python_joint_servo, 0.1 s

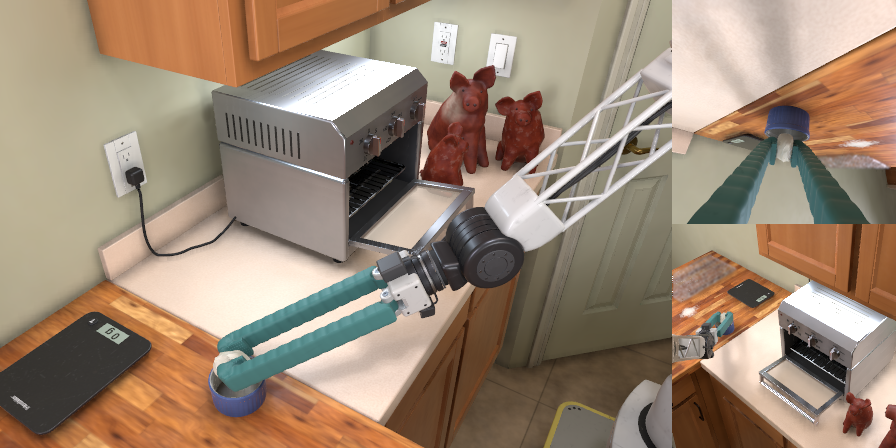R joints -42 10 125 0 -19 -1, 761 622 994, 68 60 -42, -66 75 -1, 25. Torso joints 181. Camera 316 1033 1641, 45 -70 -56, -84 -54 0
arm.servo_j([-0.727, 0.167, 2.175, 0.008, -0.335, -0.013])
arm.gripper.move(0.025)
torso.move(0.181)

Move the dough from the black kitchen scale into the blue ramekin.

arm.servo_j([-0.727, 0.172, 2.180, 0.009, -0.344, -0.014])
arm.gripper.move(0.065)
